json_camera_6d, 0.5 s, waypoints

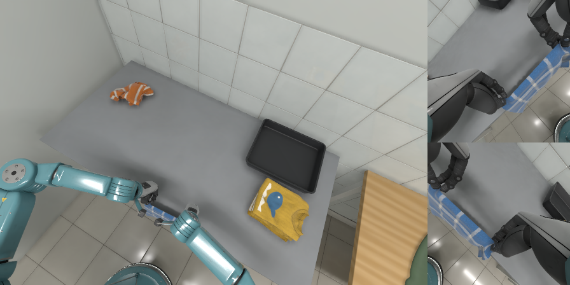R -107 317 767, -23 73 65, 31 -57 76, 0, tips 14 38 125, 22 50 126, 5 50 125. L -267 240 794, -23 73 65, -47 50 -73, 0, tips 16 -44 122, 25 -54 125, 4 -53 124. Base. Camera 1692, 7 -47 -88
{"right": {"position": [-0.107, 0.317, 0.767], "rotation": [-0.922, -0.375, 0.093, 0.310, -0.574, 0.758], "gripper": 0.000, "thumb": [0.014, 0.038, 0.125], "index": [0.022, 0.050, 0.126], "middle": [0.005, 0.050, 0.125]}, "left": {"position": [-0.267, 0.240, 0.794], "rotation": [0.853, 0.473, -0.220, -0.466, 0.501, -0.730], "gripper": 0.000, "thumb": [0.016, -0.044, 0.122], "index": [0.025, -0.054, 0.125], "middle": [0.004, -0.053, 0.124]}, "base": [0.000, 0.000, 0.000]}

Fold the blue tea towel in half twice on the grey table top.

{"right": {"position": [-0.083, 0.279, 0.803], "rotation": [-0.923, -0.375, 0.089, 0.315, -0.598, 0.737], "gripper": 0.000, "thumb": [0.018, 0.068, 0.111], "index": [0.018, 0.030, 0.116], "middle": [0.005, 0.041, 0.120]}, "left": {"position": [-0.243, 0.203, 0.831], "rotation": [0.853, 0.476, -0.215, -0.472, 0.525, -0.708], "gripper": 0.000, "thumb": [0.018, -0.065, 0.112], "index": [0.020, -0.039, 0.118], "middle": [0.005, -0.046, 0.120]}, "base": [0.000, 0.000, 0.000]}
